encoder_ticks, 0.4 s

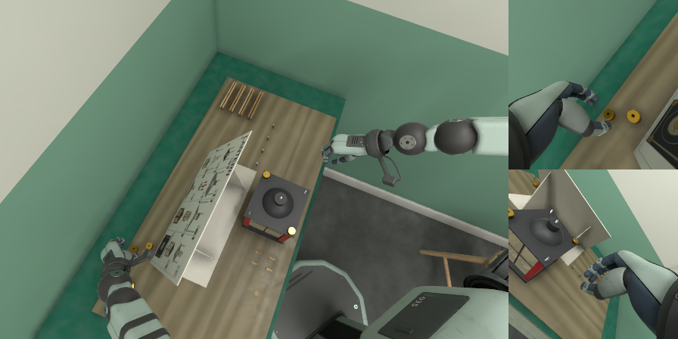R joints 150 29 31 118 15 -6 -42, 494 -98 272, 6 5 -100, 77 64 8, 8, tips 12 29 104, 19 50 105, 5 50 105, -8 34 55. L joints 102 49 24 57 7 -12 -31, 610 502 51, 7 -18 -98, -93 -36 0, 40, tips 12 -13 105, 20 -65 105, 6 -65 105, -8 -34 55. Torso joints 725. Base. Camera 388 274 880, 28 -27 -92, -53 -85 8
3758,2372,2399,3394,2222,1977,1570,8,12,29,104,19,50,105,5,50,105,-8,34,55,3210,2604,2322,2698,2122,1906,1692,40,12,-13,105,20,-65,105,6,-65,105,-8,-34,55,725,0,0,2048

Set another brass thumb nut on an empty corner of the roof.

3758,2372,2399,3394,2222,1977,1570,8,13,29,104,19,50,105,5,50,106,-8,34,55,3153,2590,2339,2662,2089,1907,1704,28,12,-19,105,20,-59,105,6,-59,105,-8,-34,55,725,0,0,2048
